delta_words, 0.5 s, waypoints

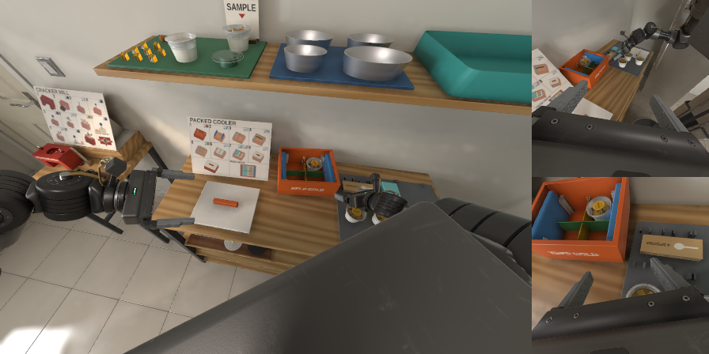R 357 645 403, -15 72 68, 98 0 22, 101. L -187 376 223, 87 43 23, 20 12 -97, 110. Base. Camera 777, 0 80 61, 100 0 0

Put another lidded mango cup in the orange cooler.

R right 2 up 2 near 5 tipaway 0 L right 3 up 2 near 7 tipaway 0 B434501472
